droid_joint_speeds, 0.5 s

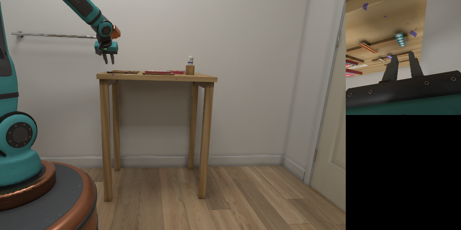R joints 6 -7 123 37 29 -53, 687 -5 865, 64 22 -74, -33 95 0, 25. Camera -444 -681 869, 94 25 -23, 26 -96 3

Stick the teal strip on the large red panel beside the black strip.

[-0.01, 0.06, 0.05, 0.14, -0.09, -0.15, 0.78]
